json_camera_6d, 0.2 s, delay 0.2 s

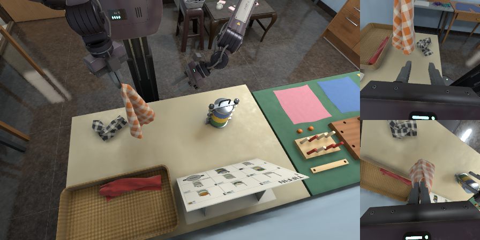R -205 -123 576, 9 58 81, 68 -63 37, 3. L -20 -142 737, -84 46 30, -28 -83 48, 40. Base. Camera 844, 1 -51 -86
{"right": {"position": [-0.205, -0.123, 0.576], "rotation": [-0.729, -0.515, 0.451, 0.678, -0.634, 0.372], "gripper": 0.003}, "left": {"position": [-0.020, -0.142, 0.737], "rotation": [-0.473, -0.320, -0.821, -0.277, -0.831, 0.483], "gripper": 0.040}, "base": [0.000, 0.000, 0.000]}

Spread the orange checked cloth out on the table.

{"right": {"position": [-0.207, -0.125, 0.576], "rotation": [-0.568, -0.646, 0.511, 0.820, -0.498, 0.281], "gripper": 0.000}, "left": {"position": [-0.020, -0.142, 0.736], "rotation": [-0.473, -0.320, -0.821, -0.277, -0.830, 0.484], "gripper": 0.040}, "base": [0.000, 0.000, 0.000]}
